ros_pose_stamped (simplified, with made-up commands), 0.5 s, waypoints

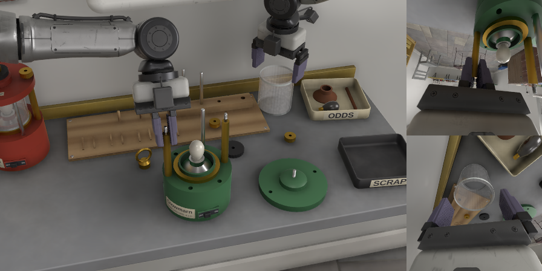R 418 -241 102, 0 0 -100, -76 -65 0, 94. L 164 56 160, -52 1 -86, -1 -100 0, 13. Base. Camera -558 140 786, 74 -16 -65, -21 -98 0
right_pose: {position: {x: 0.4183, y: -0.2410, z: 0.1021}, orientation: {x: -0.909, y: 0.417, z: 0.002, w: 0.001}}
right_gripper: {position: 0.0940}
left_pose: {position: {x: 0.1640, y: 0.0556, z: 0.1595}, orientation: {x: -0.963, y: 0.003, z: 0.268, w: 0.003}}
left_gripper: {position: 0.0127}
base: {forward: 0.0000, left: 0.0000, turn_left: 0.000}

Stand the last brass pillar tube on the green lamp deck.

right_pose: {position: {x: 0.4185, y: -0.2412, z: 0.1025}, orientation: {x: -0.909, y: 0.416, z: 0.002, w: 0.001}}
left_pose: {position: {x: 0.1640, y: 0.0556, z: 0.1596}, orientation: {x: -0.964, y: 0.003, z: 0.267, w: 0.003}}
left_gripper: {position: 0.0277}
